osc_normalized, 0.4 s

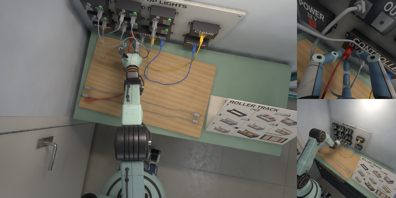R 688 148 977, 90 21 -37, 21 -98 -5, 28, tips 0 -22 146, 18 11 146, -20 12 146. Base. Camera 347 27 2015, 8 -1 -100, 17 -98 2

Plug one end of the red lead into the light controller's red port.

[-0.023, 0.002, -0.033, -0.073, -0.236, -0.096, 0.61, 0.000, 0.000, 0.000, 0.000, 0.000, 0.000, 0.006, -0.007, 0.001, 0.000, 0.000, 0.000]
